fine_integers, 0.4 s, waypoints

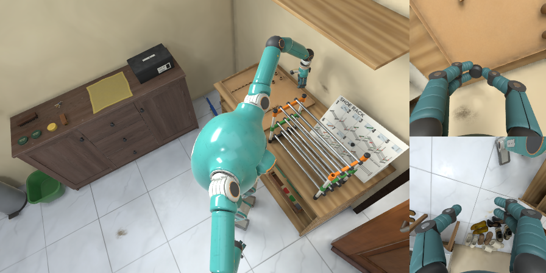R 124 -393 636, -1 2 -100, 34 94 2, 59, tips 0 -39 145, 12 37 146, -12 37 146. L 212 713 868, 1 -3 -100, -38 92 -4, 15, tips 0 15 145, 12 -16 146, -12 -18 146. Base. Camera 216 -532 2115, -31 45 -84, 92 37 -14
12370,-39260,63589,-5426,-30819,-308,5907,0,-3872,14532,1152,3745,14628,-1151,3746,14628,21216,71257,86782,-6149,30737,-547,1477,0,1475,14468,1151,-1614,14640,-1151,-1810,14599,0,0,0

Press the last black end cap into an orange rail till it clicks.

12355,-39258,63619,-5394,-30819,-333,5965,0,-3900,14534,1152,3780,14632,-1152,3780,14632,27512,59460,93492,-992,31383,-651,0,0,-130,13765,1152,74,13950,-1151,-562,14196,-12,7,1
